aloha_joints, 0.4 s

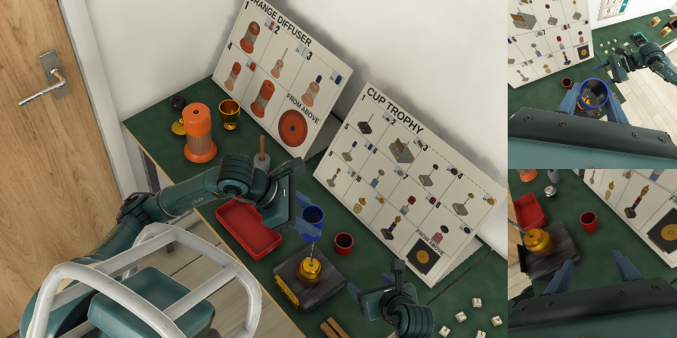R joints 29 30 -29 101 -122 66 -22, 534 -107 836, 43 59 -68, 81 -58 0, 71. L joints 56 23 -35 116 -119 92 10, 481 28 1041, 42 -58 -69, -81 -58 0, 44. Torso joints 345. Base. Camera -76 -254 2021, 48 37 -80, 61 -79 0
[0.979, 0.401, -0.604, 2.021, -2.079, 1.598, 0.171, 0.40, 0.503, 0.521, -0.510, 1.758, -2.128, 1.156, -0.392, 0.65, 0.345, 0.000, 0.000, 0.000]

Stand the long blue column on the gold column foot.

[0.888, 0.407, -0.662, 2.005, -2.162, 1.493, 0.131, 0.31, 0.503, 0.522, -0.509, 1.758, -2.126, 1.156, -0.392, 0.65, 0.345, 0.000, 0.000, 0.000]
